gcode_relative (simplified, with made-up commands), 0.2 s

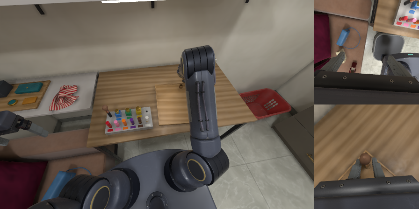R 610 -408 84, 37 -49 -79, -80 -60 0, 27. L 271 384 322, 0 0 -100, 0 -100 0, 110. Camera 42 -17 704, 55 -14 -83, -24 -97 0

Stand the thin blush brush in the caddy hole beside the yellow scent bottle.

T1 G91 G1 X1.3 Y-0.6 Z-1.9 A0.0 B0.0 C0.0 S0.2
